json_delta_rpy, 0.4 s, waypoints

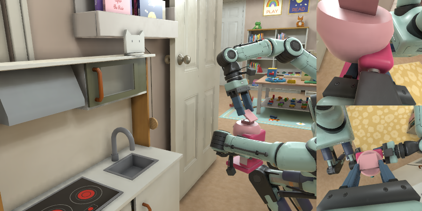R 190 266 205, -42 3 -91, 7 100 0, 54. L 150 283 44, -6 -88 -46, -100 7 -1, 49. Camera -236 1169 464, 69 -68 -24, -71 -71 -2

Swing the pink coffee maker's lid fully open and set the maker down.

{"right": {"position": {"x": -34.0, "y": 2.1, "z": 20.8}, "rotation": {"roll": 0.0, "pitch": 0.4, "yaw": 0.0}, "grip": 0.56}, "left": {"position": {"x": 0.5, "y": 0.0, "z": 0.4}, "rotation": {"roll": -0.3, "pitch": 0.2, "yaw": 0.2}, "grip": 0.42}}
